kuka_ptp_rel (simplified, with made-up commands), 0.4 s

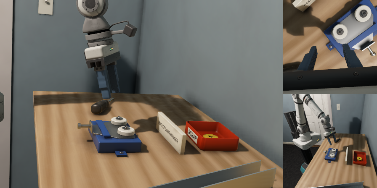R joints -4 13 123 -3 28 15, 531 29 107, 28 0 -96, -15 -99 -5, 54. Torso joints 487. Base. Camera 718 -920 344, -11 96 -24, 99 14 10

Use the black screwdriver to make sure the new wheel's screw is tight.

PTP_REL {A1 2.10, A2 -1.88, A3 3.73, A4 27.20, A5 -0.67, A6 -57.27}
